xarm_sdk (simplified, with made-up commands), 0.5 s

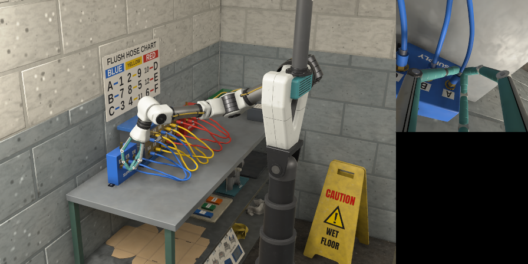R 648 119 88, 27 17 -95, -14 98 14, 3, tips 0 -12 198, 5 5 197, -1 5 195. Base. Camera -618 1538 1027, 50 -78 -38, -84 -55 1
arm.set_servo_cartesian([648.2, 119.2, 87.9, 171.8, 16.9, -174.2])
arm.set_gripper_position(16)
arm.move_thumb(0.0, -11.6, 197.8)
arm.move_index(5.4, 4.7, 197.1)
arm.move_middle(-1.0, 5.3, 195.4)
base.move(0.0, 0.0, 0.0)

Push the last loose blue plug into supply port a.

arm.set_servo_cartesian([666.0, 119.5, 92.5, 171.7, 17.2, -174.4])
arm.set_gripper_position(279)
arm.move_thumb(0.0, 25.4, 179.8)
arm.move_index(-35.3, -20.3, 170.1)
arm.move_middle(33.9, -19.7, 170.8)
base.move(0.1, -0.1, 0.0)
